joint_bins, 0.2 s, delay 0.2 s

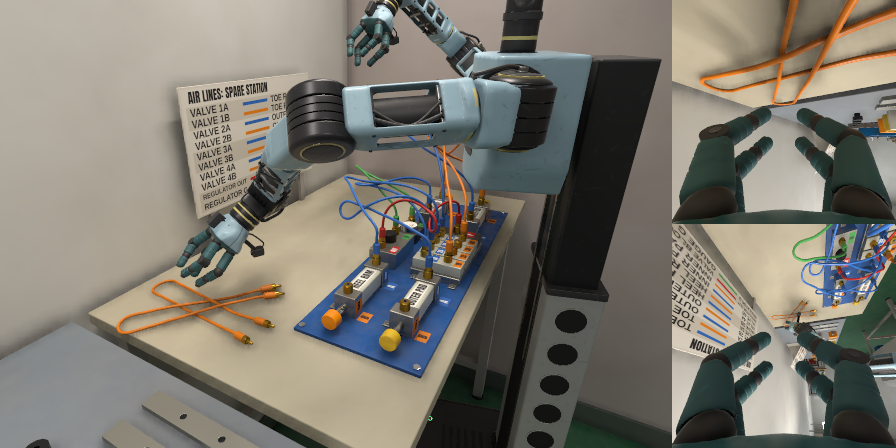R joints 123 80 -80 114 -53 86 77, 397 -230 462, 32 56 -77, -87 50 0, 26, tips 19 -21 131, 19 21 131, -19 21 131, -19 -21 131. L joints 93 26 -127 82 -136 74 -147, 626 272 85, 56 55 -62, -70 71 0, 26, tips 18 21 131, 19 -21 131, -19 -21 131, -19 21 131. Torso joints 773. Base. Camera 154 879 495, 25 -88 -40, -96 -27 -2

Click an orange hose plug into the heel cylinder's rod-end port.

128 128 128 128 128 128 128 60 128 128 128 128 128 128 128 128 128 128 128 128 125 126 127 124 127 126 129 58 128 128 128 128 128 128 128 128 128 128 128 128 128 128 128 128
